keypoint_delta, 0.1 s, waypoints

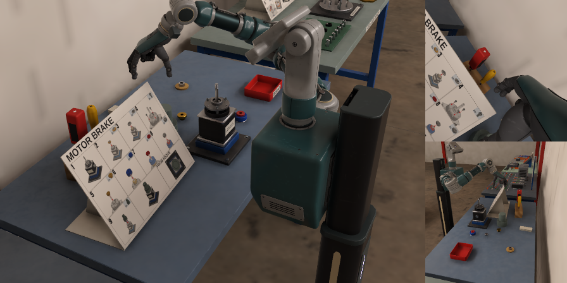R -192 736 1412, 1 100 3, -100 1 2, 87, tips 15 -4 124, 24 97 125, 7 98 126, -10 40 66, -21 39 59. Base. Camera 1803, -1 57 82, 100 2 0

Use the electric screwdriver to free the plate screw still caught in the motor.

R448501484498502490499499508t500500500i500500500m500500500r500500500l500500500 B500500500
